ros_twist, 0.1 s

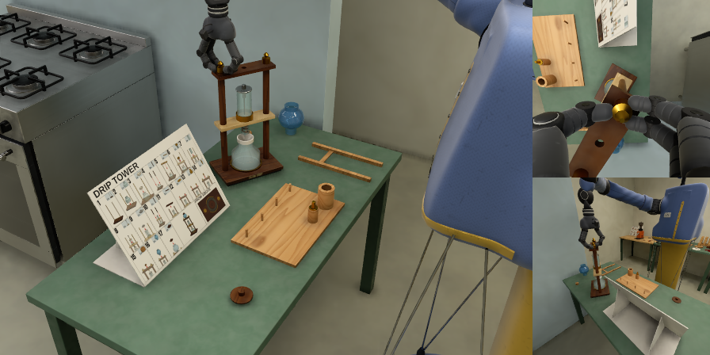R 899 -214 394, -1 0 -100, 99 -16 -1, 16, tips 0 -22 159, 15 18 160, -15 16 159. Base. Camera 11 1191 1136, 38 -73 -57, -89 -46 0

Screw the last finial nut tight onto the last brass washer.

twist: {linear: {x: 0.003, y: 0.004, z: -0.007}, angular: {x: -0.04, y: -0.03, z: 1.80}}
gripper: {position: 0.022}
thumb: {thumb_x: 0.000, thumb_y: -0.021, thumb_z: 0.003}
index: {index_x: 0.000, index_y: 0.017, index_z: 0.005}
middle: {middle_x: 0.000, middle_y: 0.016, middle_z: 0.000}
cmd_vel: {linear: {x: 0.000, y: 0.000}, angular: {z: 0.00}}
